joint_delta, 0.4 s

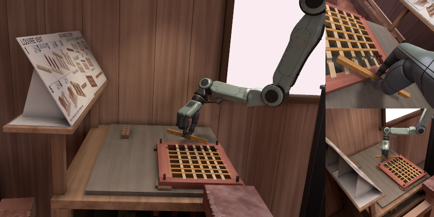R joints 41 10 83 43 -87 -80, 524 -184 83, 8 8 -99, 76 63 11, 0, tips 19 41 148, 22 68 151, 8 52 85, -14 49 76. Torso joints 772. Base. Camera 764 1267 592, -8 -96 -26, -100 7 5

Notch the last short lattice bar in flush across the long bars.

R479424597461613656499t500502499i500498499m500500501r500500500 B500500500
